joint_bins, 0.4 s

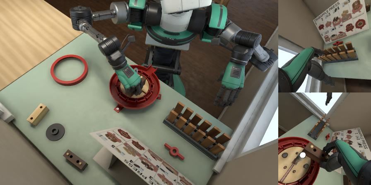R joints 122 55 -83 98 110 -73 -14, 553 -148 183, 1 -2 -100, 51 86 -1, 27, tips 15 25 124, 24 67 125, 6 67 125, -10 43 55, -22 42 51. L joints 102 51 -44 110 72 -105 42, 531 203 239, 0 -1 -100, -100 10 0, 96, tips 15 12 123, 21 -106 124, 4 -106 125, -13 -107 122, -28 -104 102. Torso joints 130. Base. Camera 975 -90 895, -50 -3 -87, -16 99 6

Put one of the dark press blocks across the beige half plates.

118 141 122 168 115 149 147 33 128 128 128 128 128 128 128 128 128 128 128 128 128 128 128 128 128 128 128 128 128 128 255 128 128 128 128 128 128 128 128 128 128 128 128 128 128 128 128 128 128 128
